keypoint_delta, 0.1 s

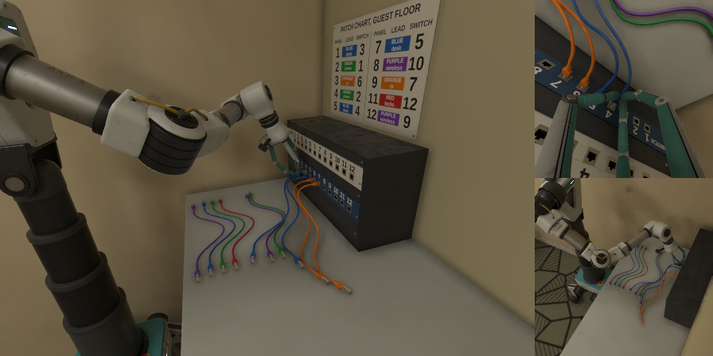R 78 342 822, 38 91 18, -42 0 91, 2, tips 0 -15 198, 5 -2 200, -2 -1 200. Base. Camera 1262, -3 40 92, 100 6 0

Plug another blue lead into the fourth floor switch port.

R510498502505500494498500509t500502500i486497496m511496496 B500500500
